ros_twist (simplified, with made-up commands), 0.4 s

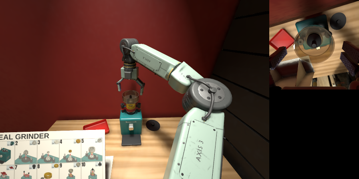R 701 214 296, 0 0 -100, 10 -99 0, 120. Base. Camera 242 30 578, 83 29 -47, 33 -94 0

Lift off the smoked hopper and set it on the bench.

twist: {linear: {x: -0.002, y: 0.001, z: -0.020}, angular: {x: 0.00, y: 0.00, z: -0.01}}
gripper: {position: 0.120}
cmd_vel: {linear: {x: 0.000, y: 0.000}, angular: {z: 0.000}}
